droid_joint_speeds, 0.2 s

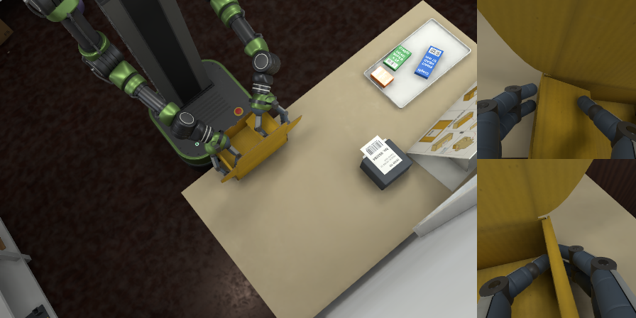R joints -12 -8 84 54 -25 50, 579 -123 851, 81 -17 -56, -17 -98 4, 3, tips 0 -14 143, 12 5 146, -12 7 147. L joints -7 -5 91 61 -50 56, 575 82 889, 71 -14 -69, -1 -98 18, 51, tips 0 35 146, 12 -32 147, -12 -33 146. Torso joints 727. Base. Camera 1072 -209 2334, -33 8 -94, 61 78 -14

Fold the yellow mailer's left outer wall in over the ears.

[0.00, 0.00, 0.00, 0.00, 0.00, 0.00, 1.00, 0.000, 0.000, 0.000, 0.000, 0.000, 0.000, 0.000, 0.000, 0.000, -0.20, 0.11, -0.22, -0.56, 0.21, 0.27, 0.60, 0.000, 0.000, 0.000, 0.000, 0.000, 0.000, 0.000, 0.000, 0.000, 0.000, 0.000, 0.000, 0.00]
